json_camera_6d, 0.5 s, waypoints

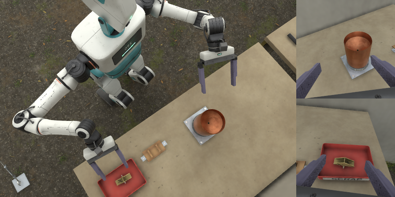R -149 325 904, 35 80 48, -88 46 -11, 100. L 311 -53 892, 20 89 42, -97 25 -6, 128. Base. Camera 1927, 0 -24 -97
{"right": {"position": [-0.149, 0.325, 0.904], "rotation": [0.310, 0.382, -0.871, -0.882, 0.457, -0.114], "gripper": 0.100}, "left": {"position": [0.311, -0.053, 0.892], "rotation": [0.161, 0.395, -0.904, -0.967, 0.245, -0.065], "gripper": 0.128}, "base": [0.000, 0.000, 0.000]}

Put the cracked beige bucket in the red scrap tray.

{"right": {"position": [-0.156, 0.307, 0.888], "rotation": [0.311, 0.384, -0.869, -0.883, 0.456, -0.114], "gripper": 0.100}, "left": {"position": [0.311, -0.053, 0.892], "rotation": [0.161, 0.396, -0.904, -0.967, 0.246, -0.065], "gripper": 0.128}, "base": [0.000, 0.000, 0.000]}
